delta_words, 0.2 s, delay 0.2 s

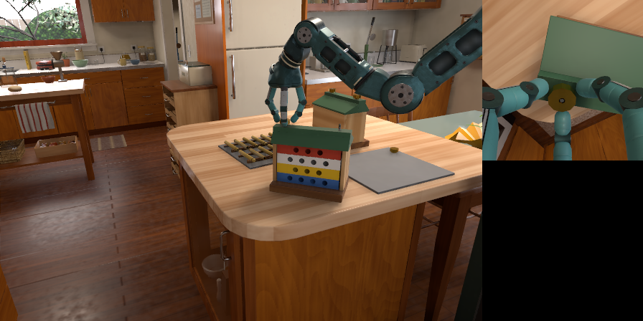R 118 255 961, 0 100 1, 75 0 -66, 34, tips 0 -26 153, 22 13 152, -22 13 152. Base. Camera 1377, -1 37 93, 100 3 0

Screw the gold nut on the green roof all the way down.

R down 1 tipnear 1 cw 2 close 9t500506499i496498500m504498500 B500500500
